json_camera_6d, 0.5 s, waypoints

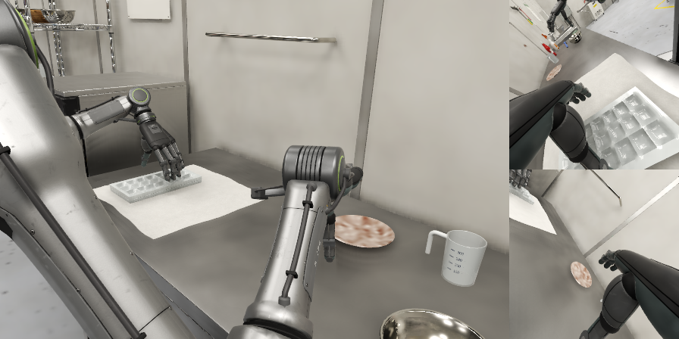R 150 97 762, 29 76 58, 20 -64 74, 114, tips 18 -34 136, 25 145 134, 5 144 136, -15 145 131, -34 139 110. L -325 7 1314, -1 93 36, -69 -27 68, 114, tips 18 27 139, 25 -137 140, 5 -139 140, -15 -139 136, -33 -134 114. Camera 530, 2 -94 -34
{"right": {"position": [0.150, 0.097, 0.762], "rotation": [-0.937, 0.093, 0.337, 0.201, -0.644, 0.738], "gripper": 0.114, "thumb": [0.018, -0.034, 0.136], "index": [0.025, 0.145, 0.134], "middle": [0.005, 0.144, 0.136], "ring": [-0.015, 0.145, 0.131], "little": [-0.034, 0.139, 0.110]}, "left": {"position": [-0.325, 0.007, 1.314], "rotation": [-0.726, 0.240, -0.644, -0.687, -0.265, 0.676], "gripper": 0.114, "thumb": [0.018, 0.027, 0.139], "index": [0.025, -0.137, 0.140], "middle": [0.005, -0.139, 0.140], "ring": [-0.015, -0.139, 0.136], "little": [-0.033, -0.134, 0.114]}}

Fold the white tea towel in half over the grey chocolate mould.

{"right": {"position": [0.150, 0.097, 0.761], "rotation": [-0.937, 0.092, 0.337, 0.201, -0.645, 0.737], "gripper": 0.114, "thumb": [0.018, -0.034, 0.135], "index": [0.025, 0.145, 0.134], "middle": [0.005, 0.144, 0.136], "ring": [-0.015, 0.146, 0.131], "little": [-0.035, 0.141, 0.108]}, "left": {"position": [-0.307, 0.045, 1.223], "rotation": [-0.724, 0.308, -0.617, -0.687, -0.251, 0.682], "gripper": 0.114, "thumb": [0.017, 0.013, 0.147], "index": [0.025, -0.123, 0.148], "middle": [0.005, -0.123, 0.149], "ring": [-0.015, -0.124, 0.145], "little": [-0.033, -0.122, 0.123]}}
